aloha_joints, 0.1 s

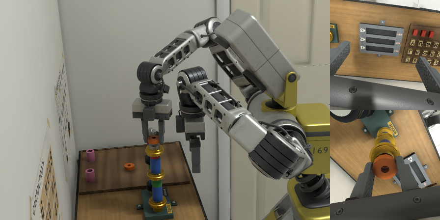R joints 147 -1 -133 82 -24 75 154, 415 7 270, 0 0 -100, -97 25 0, 36. L joints 145 59 -106 115 130 -107 59, 305 245 322, 0 0 -100, 0 100 0, 110. Torso joints 274. Base. Camera 363 1465 945, 1 -93 -37, -100 1 -5
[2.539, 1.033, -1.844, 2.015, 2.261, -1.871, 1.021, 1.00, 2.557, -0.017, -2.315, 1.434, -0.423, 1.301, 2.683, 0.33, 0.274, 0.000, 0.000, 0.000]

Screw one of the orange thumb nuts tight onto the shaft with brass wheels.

[2.539, 1.033, -1.844, 2.015, 2.261, -1.871, 1.021, 1.00, 2.557, -0.017, -2.314, 1.434, -0.424, 1.301, 2.684, 0.45, 0.274, 0.000, 0.000, 0.000]
